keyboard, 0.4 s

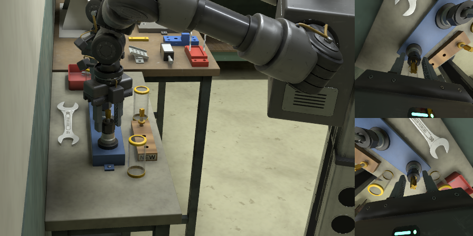R -163 685 1449, 0 100 0, -91 0 42, 44. L -123 690 1212, 0 100 0, 79 0 61, 44. Base. Camera 786, 3 48 88, 100 -7 0

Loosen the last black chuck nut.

R> d5 r56 w14 k3 e5 j2 x10 L> r36 w1 e6
